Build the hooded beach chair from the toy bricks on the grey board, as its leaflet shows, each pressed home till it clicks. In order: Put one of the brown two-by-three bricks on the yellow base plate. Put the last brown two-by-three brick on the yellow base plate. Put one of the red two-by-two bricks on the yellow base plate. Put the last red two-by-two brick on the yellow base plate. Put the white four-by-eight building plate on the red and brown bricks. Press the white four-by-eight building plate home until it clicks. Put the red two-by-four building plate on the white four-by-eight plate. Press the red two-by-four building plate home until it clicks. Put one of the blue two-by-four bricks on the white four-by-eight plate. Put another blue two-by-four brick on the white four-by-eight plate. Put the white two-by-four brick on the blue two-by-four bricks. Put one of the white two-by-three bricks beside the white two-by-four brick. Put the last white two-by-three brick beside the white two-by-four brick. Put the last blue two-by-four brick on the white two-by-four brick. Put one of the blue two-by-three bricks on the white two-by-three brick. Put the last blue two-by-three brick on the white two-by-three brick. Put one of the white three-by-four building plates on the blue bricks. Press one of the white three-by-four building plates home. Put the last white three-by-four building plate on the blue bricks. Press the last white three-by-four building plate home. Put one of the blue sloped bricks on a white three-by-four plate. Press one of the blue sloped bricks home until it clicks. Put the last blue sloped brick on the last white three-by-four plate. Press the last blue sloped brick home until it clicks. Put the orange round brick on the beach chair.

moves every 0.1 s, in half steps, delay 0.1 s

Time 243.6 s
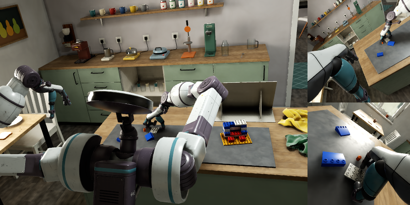C525 R467739654500600500406500533027t524526633i525591635m509554593e549640562 L356643572500600500471500404119t521514652i530370654m506370654e277658492

Rt500504500i500495500
Rt500499500i500499500
R500502500t501506498i501493497m500500498
Rt501513496i502486495m500499496
Rt502519494i503482493
Rm500500496
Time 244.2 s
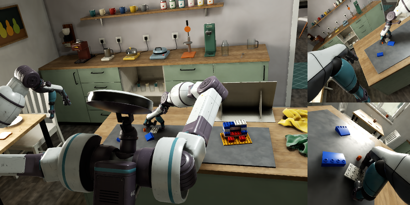C525 R467739654500600500406500533024t524527633i525588635m509554590e549640562 L356643571500600500471500404119t521514652i530370654m506370654e277658492

R500500500m500500496
R500496500m500500496
R500484500m500500496
R502470499t501518494i503483493m500500496
